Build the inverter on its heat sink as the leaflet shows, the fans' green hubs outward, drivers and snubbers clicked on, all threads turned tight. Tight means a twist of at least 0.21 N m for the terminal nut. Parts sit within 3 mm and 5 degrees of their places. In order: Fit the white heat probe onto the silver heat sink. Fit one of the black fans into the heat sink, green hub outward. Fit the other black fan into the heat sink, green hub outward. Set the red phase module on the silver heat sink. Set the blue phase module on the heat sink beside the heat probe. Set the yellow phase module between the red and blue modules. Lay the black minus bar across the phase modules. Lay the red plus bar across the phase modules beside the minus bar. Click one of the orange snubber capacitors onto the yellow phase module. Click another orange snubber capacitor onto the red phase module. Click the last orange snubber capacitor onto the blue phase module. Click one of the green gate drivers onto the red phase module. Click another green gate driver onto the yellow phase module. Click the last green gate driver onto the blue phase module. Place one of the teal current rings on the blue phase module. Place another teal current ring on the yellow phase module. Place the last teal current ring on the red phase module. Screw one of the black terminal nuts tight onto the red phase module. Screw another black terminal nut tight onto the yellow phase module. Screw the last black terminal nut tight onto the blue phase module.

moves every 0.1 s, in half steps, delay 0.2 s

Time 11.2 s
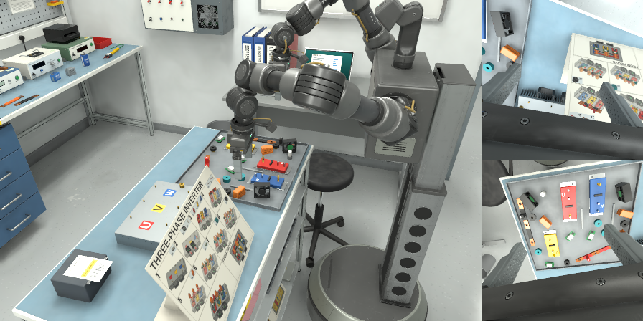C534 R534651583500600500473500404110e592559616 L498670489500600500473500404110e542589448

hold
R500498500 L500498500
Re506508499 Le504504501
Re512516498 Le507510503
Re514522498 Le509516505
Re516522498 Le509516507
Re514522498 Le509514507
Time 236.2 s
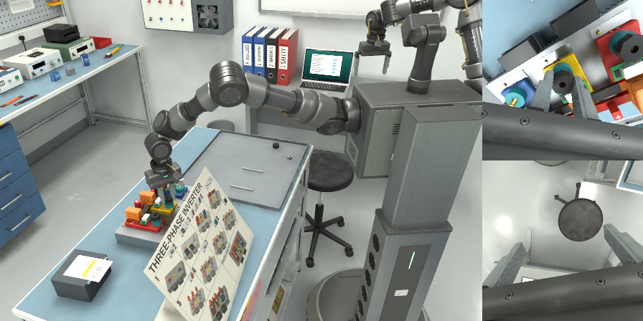C534 R631651626500600500400500495110e681565578 L432711500501600500408501460026e489605499

L502500502500624500500
L502500500500622500500
L502500500500622500500e494492543
L502500500500622500500
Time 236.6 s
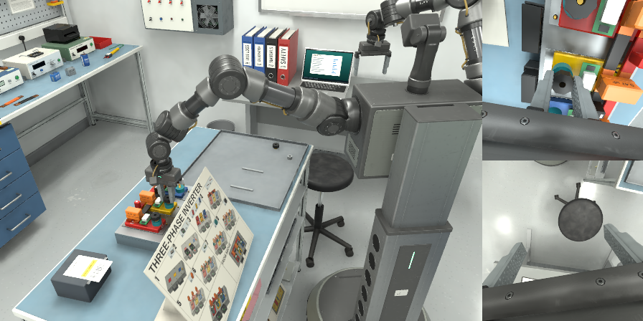C534 R631651626500600500400500495110e681565578 L432711500501600499415501553026e488602508

L502500500500620500500
L502498502500620500500
L502498500500624500500
L502498500500622500500
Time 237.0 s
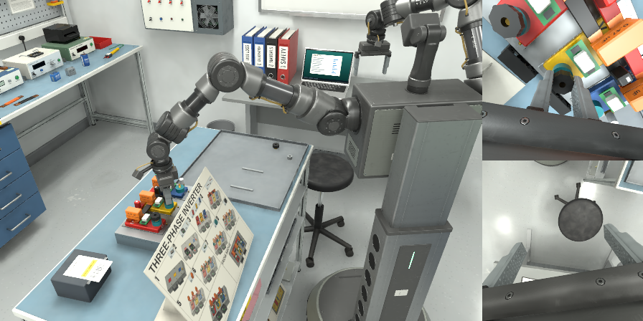C534 R631651626500600500400500495110e681565578 L432711501500600499475501597026e487602514

L502498500500622500500
L502498500500622500500
L502498500500622500500
L502498500500622500500
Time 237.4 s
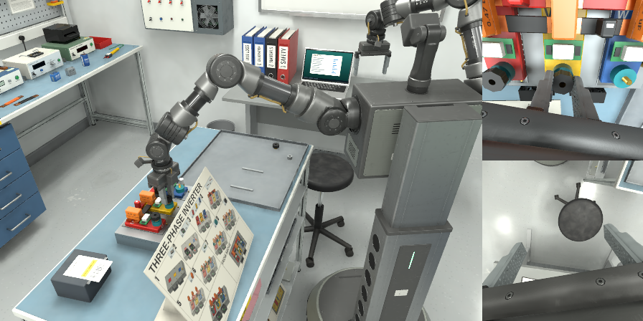C534 R631651626500600500400500495110e681565578 L432711501499600499558501582026e486603521

L502498500500622500500
L502498500500622500500
L502498500500622500500
L502498500500622500500e487532524
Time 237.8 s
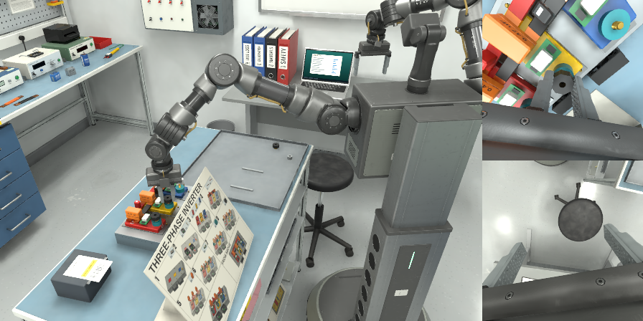C534 R631651626500600500400500495110e681565578 L432711501499600500600501498026e483608528

L502498500500622500500
L502498498500622500500
L502498500500622500500
L502498500500622500500
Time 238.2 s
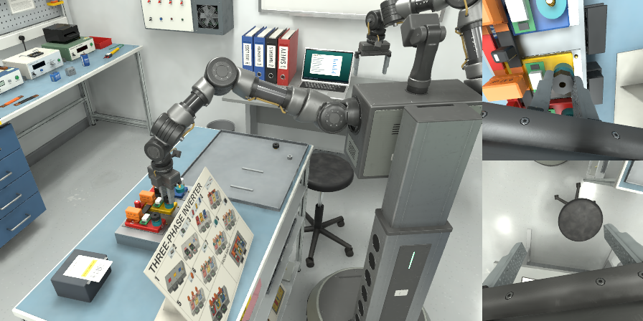C534 R631651626500600500400500495110e681565578 L432711501499600501571501430026e482612532

L502498500500618500500
L500498500500600500500
L500498500500582500500
L500498500500556500511e494528511
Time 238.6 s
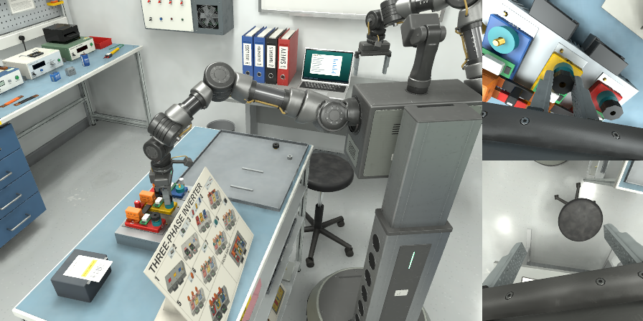C534 R631651626500600500400500495110e681565578 L433711501501600501488501401026e479619535

L500496500500530500500
hold
L502500500
hold
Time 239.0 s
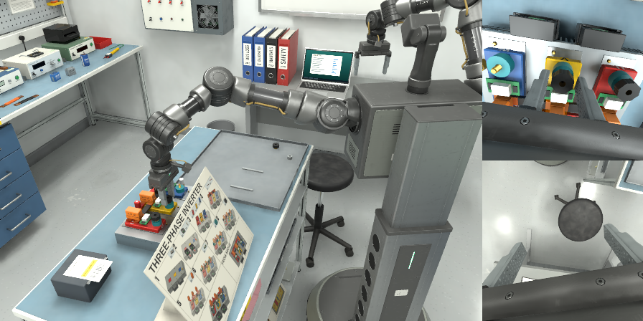C534 R631651626500600500400500495110e681565578 L432710501501600501462501407037e479623537

hold
hold
L500500500500466500500
L500500500500430500500
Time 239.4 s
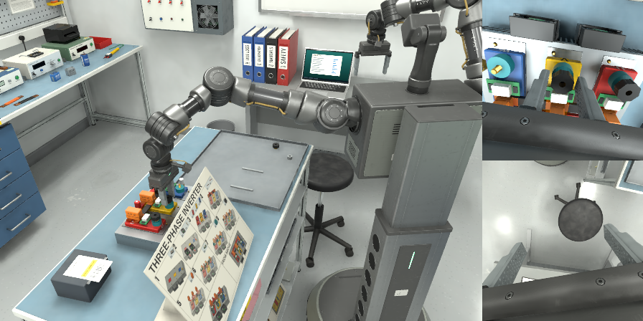C534 R631651626500600500400500495110e681565578 L433711501501600501463501407037e479623537

L500498500500400500500
L502498500500386500500
L500498500500378500500
L500500500500376500500
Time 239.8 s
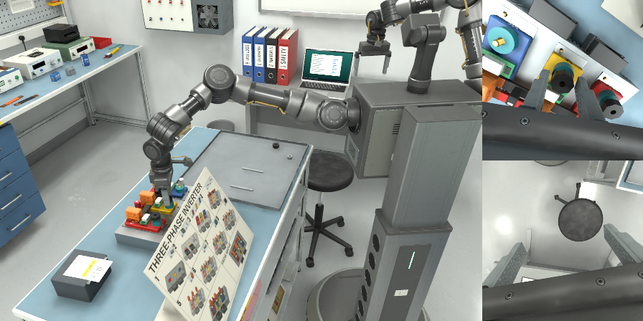C534 R631651626500600500400500495110e681565578 L432711501500600501514501401037e479620535

L500500500500376500500e506478489
L500498500500376500500
L500498500500376500500
L500498500500376500500
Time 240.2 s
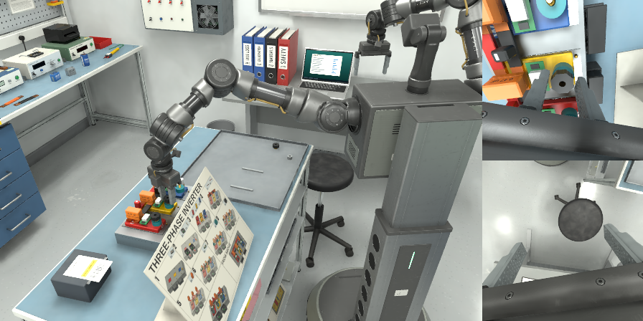C534 R631651626500600500400500495110e681565578 L432711501499600501585501447037e481614533

L502498500500376500500
L502500500500376500500
L500500500498378500500
L500500500498376500500
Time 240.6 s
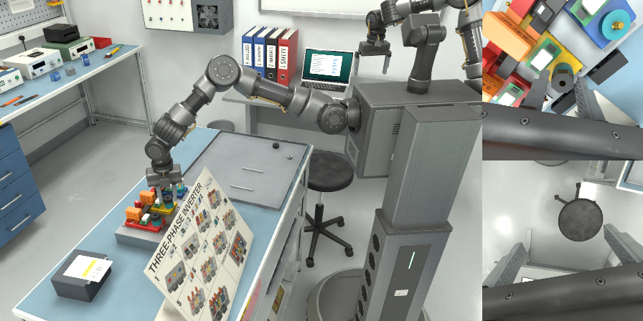C534 R631651626500600500400500495110e681565578 L432711501499600501591501542037e483607527

L500498500500376500500
L502498500500376500500
L502500500500376500500
L500498500498376500500
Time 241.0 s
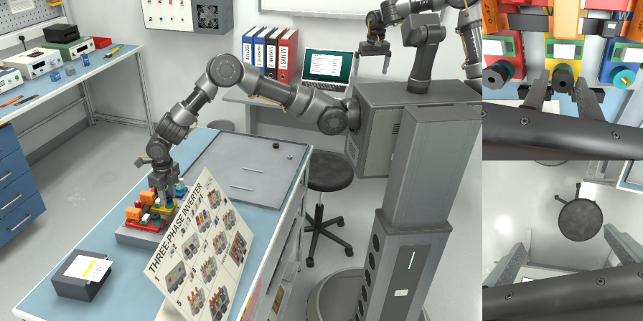C534 R631651626500600500400500495110e681565578 L433711501499600500526501597037e486604521

L500498500500378500500
L500500500500378500500e506496471
L500500500500378500500
L500498500498376500500
